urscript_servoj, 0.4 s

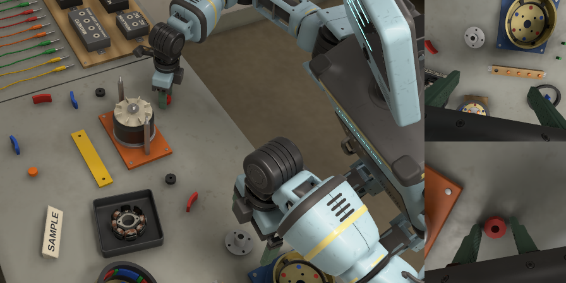R joints 121 81 -96 110 87 -83 -114, 442 -453 17, 0 0 -100, -60 -80 1, 46. L joints 140 30 -85 100 -73 100 -107, 486 112 217, 1 -1 -100, 0 100 -1, 110. Torso joints 317. Base. Camera 810 479 1029, -32 -56 -76, -91 40 9
servoj([2.1201, 1.4056, -1.6756, 1.9160, 1.5203, -1.4547, -1.9871]) # right
rq_move(147) # right
servoj([2.4459, 0.5202, -1.4841, 1.7503, -1.2738, 1.7435, -1.8731]) # left
rq_move(0) # left
set_torso([0.317])
set_base([0.000, 0.000, 0.0000])

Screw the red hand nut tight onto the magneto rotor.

servoj([2.1161, 1.4051, -1.6771, 1.9151, 1.5177, -1.4491, -1.9870]) # right
rq_move(219) # right
